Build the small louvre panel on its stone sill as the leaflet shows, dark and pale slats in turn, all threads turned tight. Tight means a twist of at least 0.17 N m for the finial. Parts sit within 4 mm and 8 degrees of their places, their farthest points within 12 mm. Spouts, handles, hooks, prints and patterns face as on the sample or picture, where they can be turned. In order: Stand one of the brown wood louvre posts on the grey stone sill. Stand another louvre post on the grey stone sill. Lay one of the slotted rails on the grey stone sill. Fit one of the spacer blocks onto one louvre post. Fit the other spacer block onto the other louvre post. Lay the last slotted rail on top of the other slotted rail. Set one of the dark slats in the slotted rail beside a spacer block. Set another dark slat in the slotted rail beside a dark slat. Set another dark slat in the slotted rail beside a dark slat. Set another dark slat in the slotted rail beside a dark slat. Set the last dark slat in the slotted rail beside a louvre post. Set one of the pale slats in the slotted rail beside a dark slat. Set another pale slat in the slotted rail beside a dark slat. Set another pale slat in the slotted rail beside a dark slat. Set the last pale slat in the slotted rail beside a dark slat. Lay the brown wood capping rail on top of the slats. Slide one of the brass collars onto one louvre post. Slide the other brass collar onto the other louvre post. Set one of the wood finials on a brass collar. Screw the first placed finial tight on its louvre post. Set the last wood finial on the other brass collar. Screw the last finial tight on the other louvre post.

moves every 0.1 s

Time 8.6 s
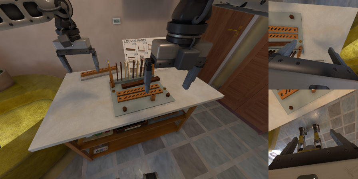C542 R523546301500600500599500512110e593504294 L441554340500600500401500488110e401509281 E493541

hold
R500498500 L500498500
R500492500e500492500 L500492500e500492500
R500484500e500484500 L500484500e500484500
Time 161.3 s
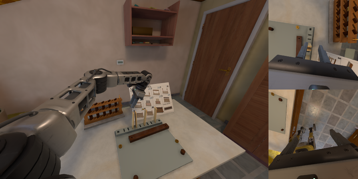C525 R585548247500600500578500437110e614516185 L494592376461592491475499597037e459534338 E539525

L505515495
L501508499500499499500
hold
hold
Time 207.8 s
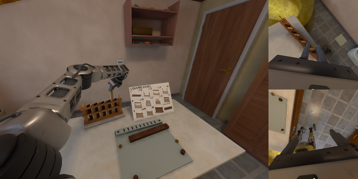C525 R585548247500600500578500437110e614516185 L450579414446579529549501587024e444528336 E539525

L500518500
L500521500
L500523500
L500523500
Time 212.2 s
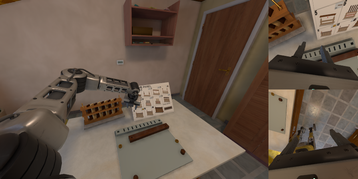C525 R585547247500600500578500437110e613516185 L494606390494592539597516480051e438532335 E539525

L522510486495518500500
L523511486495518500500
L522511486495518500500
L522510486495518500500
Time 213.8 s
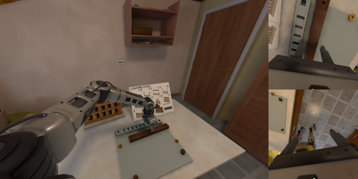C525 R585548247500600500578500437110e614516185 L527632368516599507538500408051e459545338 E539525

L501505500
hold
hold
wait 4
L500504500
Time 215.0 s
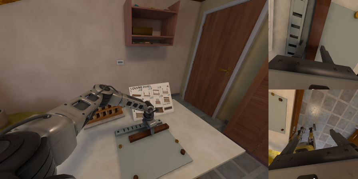C525 R585548247500600500578500437110e614516185 L528639367516598507538500407051e461549338 E539525

L500514500
L500509500
L500507500
hold
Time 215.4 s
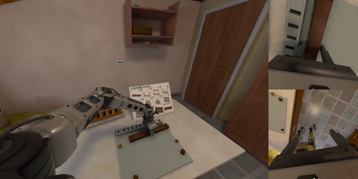C525 R585548247500600500578500437110e614516185 L528644367516598507538500407051e463552337 E539525

hold
L500500500500500500481
hold
hold
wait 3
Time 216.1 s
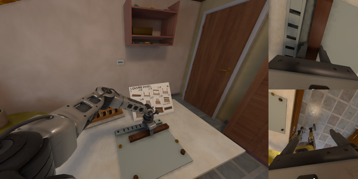C525 R585548247500600500578500437110e614516185 L528644367516598507537500407038e463553337 E539525

L500495500500500500490
L500488500
L500477500
L499468501
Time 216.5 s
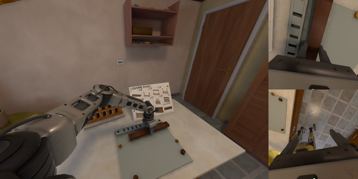C525 R585548247500600500578500437110e614516185 L528637367516598507537500407037e461550337 E539525

L491461504
L482458507
L470462512499499500500e469478500
L462467515
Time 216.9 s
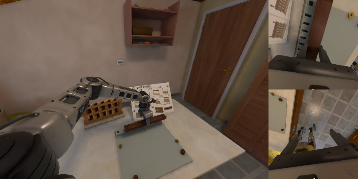C525 R585548247500600500578500437110e614516185 L518621371516598507538500408037e451541338 E539525

L457473518500499500500
L455476519
L454479519500498501500
L453480519
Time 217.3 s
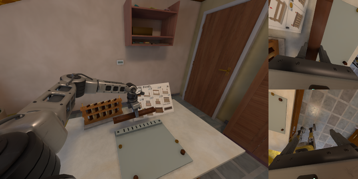C525 R585548247500600500578500437110e614516185 L499611379516599507540500408037e436537335 E539525

L453481519500499500500
L453480520500499500500
L453481520
L453481520500498500500
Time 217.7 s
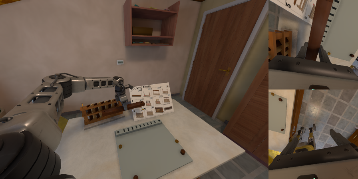C525 R585548247500600500578500437110e614516185 L481604386516599507541500409037e424536331 E539525

L453481519
L453480519
L454480520500499500500
L453481519
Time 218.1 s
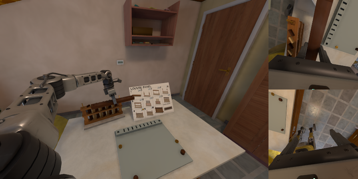C525 R585548247500600500578500437110e614516185 L461595395516598507542500409037e418536327 E539525

L453481519500498501500
L454482519
L457486518e508495504
L462492516501499500500e509495504
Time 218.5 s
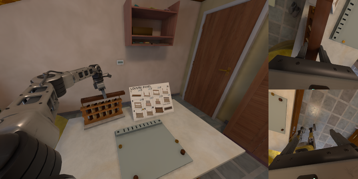C525 R585548247500600500578500437110e614516185 L439587403516598507544500410037e419534328 E539525

L474499511
L486505506
L495505503
L499502501
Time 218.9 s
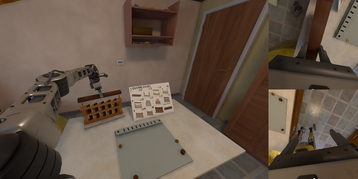C525 R585547247500600500578500437110e614516185 L433588406516598508545500411037e422534329 E539525

hold
hold
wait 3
L501504499
L501508498
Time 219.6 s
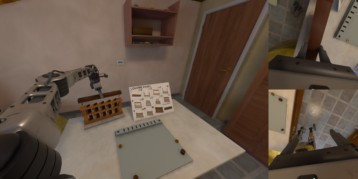C525 R585548247500600500578500437110e614516185 L434590406516598508545500411037e421535329 E539525

L501509498
L500508499
L500507500
L500507500
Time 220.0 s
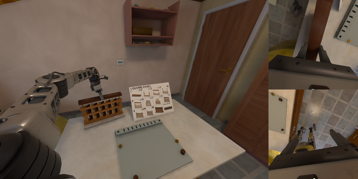C525 R585548247500600500578500437110e614516185 L434593405516598508545500411037e421536329 E539525

L500513500
L499518500
L499518500
L499515500
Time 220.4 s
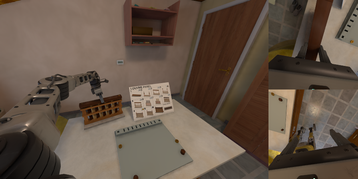C525 R585548247500600500578500437110e614516185 L434600405516598508545500411037e421538329 E539525

L500510500
L500505500
L500502500
hold
hold
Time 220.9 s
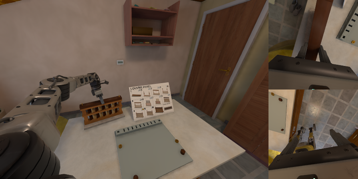C525 R585548247500600500578500437110e614516185 L433602405516598508545500411037e421539329 E539525

L500502500500500500513
hold
L500501500
hold
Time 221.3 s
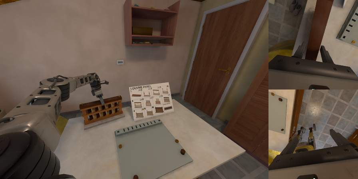C525 R585548247500600500578500437110e614516185 L433603405515598508545500411050e421539329 E539525

L500497500
L500494500
L500488500
L500481500
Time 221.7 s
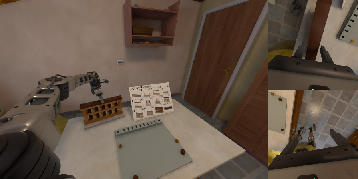C525 R585548247500600500578500437110e614516185 L433600405515598508545500411050e421538329 E539525

L502477496500500501500
L505476491499500502500
L511484482498501504488
L519497471497502507500
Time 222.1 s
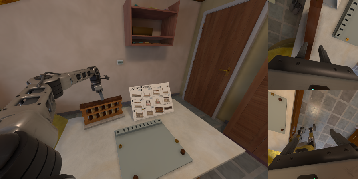C525 R585548247500600500578500437110e614516185 L437591400511599506544501410038e417535326 E539525

L524509463496502508500
L525517460496502508500
L525522460496502508500
L525524460496503508500
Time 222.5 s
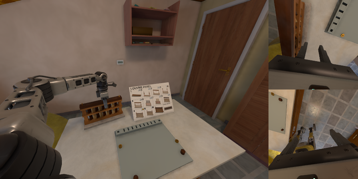C525 R585548247500600500578500437110e614516185 L446597385500600502542502409038e410537322 E539525

L525525461496503508500
L525525461496502508500e506499503
L525524461496502508500
L525523461496502508500
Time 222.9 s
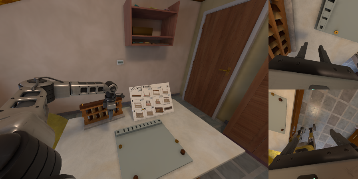C525 R585548247500600500578500437110e614516185 L458609366486599496538502407038e412538323 E539525

L524525461496502508500
L524526462496502508500
Re500501500 L523528464496502508500e526501516
L523530465496502507500e531502517
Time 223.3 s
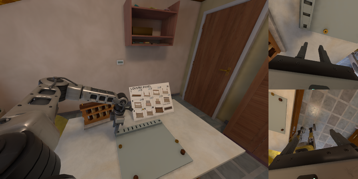C525 R585548247500600500578500437110e614516185 L468621350474596491535501406038e420538329 E539525

L520532470497502506500
L515534476498502505500
L509530485498501503500
L505522493499500501500
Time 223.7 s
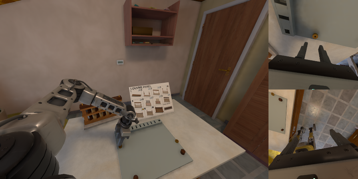C525 R585548247500600500578500437110e614516185 L474633341467594489533500405038e432542334 E539525

L502512498
L500505500
L500501500
hold
hold
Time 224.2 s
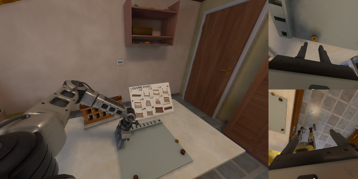C525 R585548247500600500578500437110e614516185 L474636341468594489533500406038e434544335 E539525

hold
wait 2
L500504501
L500510501
L500515500
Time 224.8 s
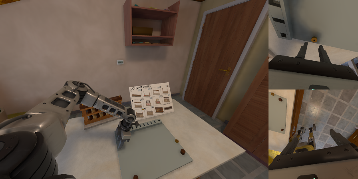C525 R585548247500600500578500437110e614516185 L474638341468594489533500406038e435544335 E539525

L501517500
L500514500
L500509500
L500504500
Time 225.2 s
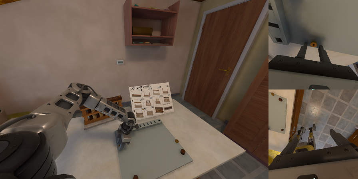C525 R585548247500600500578500437110e614516185 L474644341468594489533500406038e437547335 E539525

hold
hold
L500500500500500500479
hold
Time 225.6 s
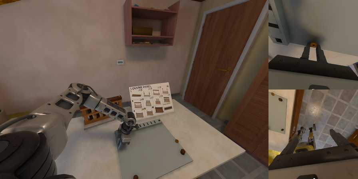C525 R585548247500600500578500437110e614516185 L474644341468594489533500406021e437547335 E539525

hold
hold
L500500500500500500494
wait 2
L500493500
L500485501
L497474504
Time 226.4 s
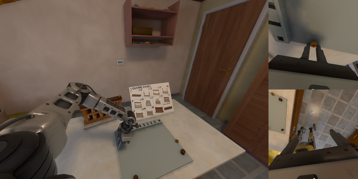C525 R585548247500600500578500437110e614516185 L474642341468594489533500406021e436546335 E539525

L493466509
L486462519499499500500
L480463528e479485493
L476467533500498500500e482486491
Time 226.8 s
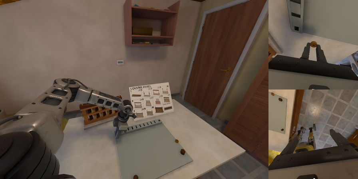C525 R585548247500600500578500437110e614516185 L469626349468594488534499406021e427540332 E539525

L473470536
L471473537500498501500
L469474536500498501500
L466474534500498501500
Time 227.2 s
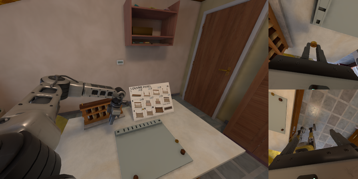C525 R585547247500600500578500437110e614516185 L457614364468594487536499407021e421537329 E539525

L464473531501498500500
L462473528501498500500
L460474526500498501500
L459474523500498501500
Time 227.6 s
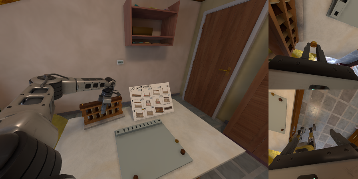C525 R585547247500600500578500437110e614516185 L440602377469594486539500408021e417536326 E539525

L457474520
L455473516500498501500
L455474514500498501500
L455474513501498500500
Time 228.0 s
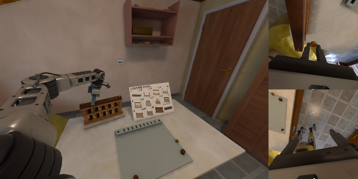C525 R585548247500600500578500437110e614516185 L421591384469594485542500409021e414535324 E539525

L454476511
L457481508500498501500
L462488507e505493503
L475497506
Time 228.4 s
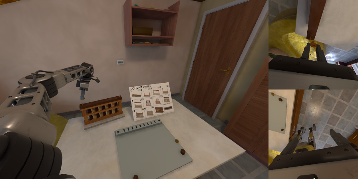C525 R585548247500600500578500437110e614516185 L403583388469594485544500410021e414533324 E539525

L487503504
L495505501
hold
hold
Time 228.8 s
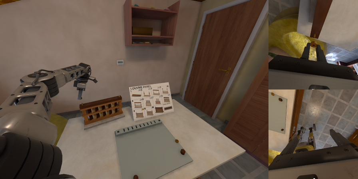C525 R585548247500600500578500437110e614516185 L400584389469594485544500410021e415533325 E539525

hold
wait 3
L500505500
L500511500500499500500
L500514500
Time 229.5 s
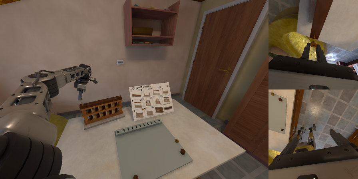C525 R585548247500600500578500437110e614516185 L400585389469594485544500410021e415534325 E539525

L500515500
L500514499
L500513499
L500510500
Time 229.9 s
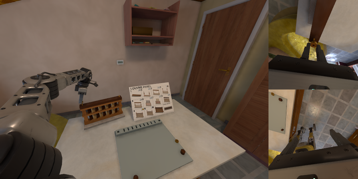C525 R585548247500600500578500437110e614516185 L400591388469594485545500411021e414535325 E539525

L500508500
L500509500
L500511500
L500509500
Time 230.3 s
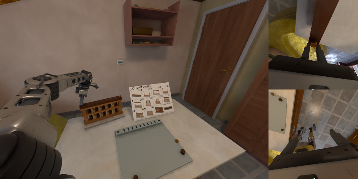C525 R585548247500600500578500437110e614516185 L400596388469594485545500411021e415536325 E539525

L500506500
hold
hold
hold
L500501501
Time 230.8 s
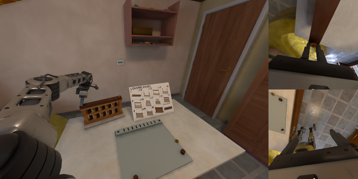C525 R585548247500600500578500437110e613516185 L400597388469594485545500411021e415537325 E539525

hold
hold
hold
L500500500
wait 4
L500500500500500500517
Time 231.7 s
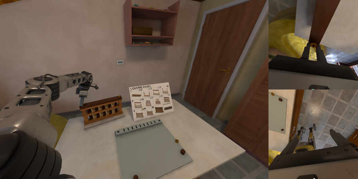C525 R585548247500600500578500437110e614516185 L400597388469594485545500411021e415537325 E539525

hold
hold
hold
L500499500
L500497500
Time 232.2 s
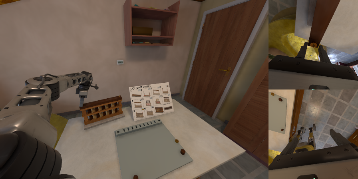C525 R585548247500600500578500437110e614516185 L400597388469594485545500411038e415537325 E539525

L500490500
L500482500
L505480499500500499500
L514483497501499498500
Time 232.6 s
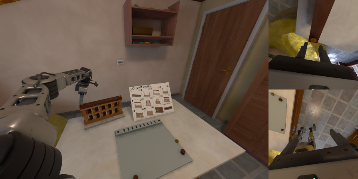C525 R585548247500600500578500437110e614516185 L400591388470594485545500411038e414535325 E539525

L527491494502498497500
L541500491503497497500
L550507489503497496500
L553511488503497495500
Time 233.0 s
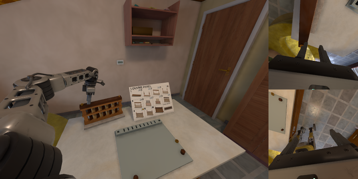C525 R585548247500600500578500437110e614516185 L416590385474596488548502412038e411535322 E539525

L553512488504496494500
L554512488504496494500
L554513488503496495500
L555513489503497495500
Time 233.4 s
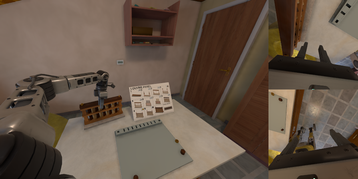C525 R585548247500600500578500437110e614516185 L442596379483598493553503416038e411536323 E539525

L554512489504497495500e510495506
L554512488504497494500
L554511488504496494500
L553512488504496495500
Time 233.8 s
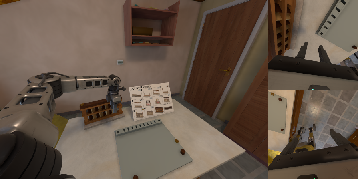C525 R585548247500600500578500437110e614516185 L462600375490599497557504418038e417535327 E539525

L553512489504497495500
L553512489504497495500
L554512489504497494500
L554512489504497494500e529497512
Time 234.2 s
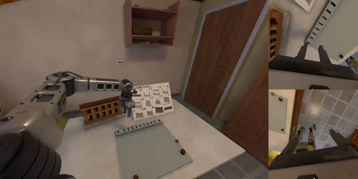C525 R585548247500600500578500437110e614516185 L488606369498600504562504421038e427535332 E539525

L553512489504497494500
L553512488504496495500
L553513488504496495500
L554512489504497494500
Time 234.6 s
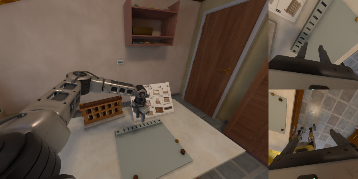C525 R585547247500600500578500437110e614516185 L508610365504600509566504425038e441535336 E539525

L554512489504497494500
L553512489504497495500
L553512489504497495500e542504501
L553511489504497494500
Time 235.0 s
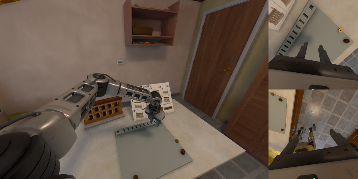C525 R585547247500600500578500437110e614516185 L531616360511598515569503428038e459537338 E539525

L553512489504497494500
L553513489504497495500
L553515489504497495500
L551518489504497495500
